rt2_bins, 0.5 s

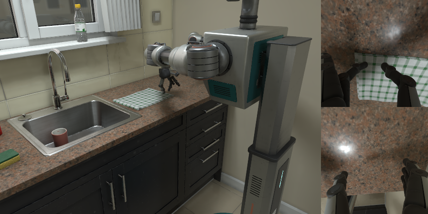R 634 -441 281, 0 -4 -100, 1 -100 4, 126, tips 0 -75 145, 23 74 147, 0 74 147, -23 74 147. L 616 -139 226, 0 -4 -100, -4 100 -4, 31, tips 0 25 145, 23 -100 132, 0 -24 146, -23 -100 132. Base. Camera -422 964 750, 65 -65 -39, -71 -70 -2

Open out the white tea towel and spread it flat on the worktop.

0 127 123 128 128 128 128 0 128 128 128 128 128 128 128 128 128 128 128 128 130 117 125 128 128 128 193 128 128 128 128 128 128 128 128 128 128 128 128 128 128 128
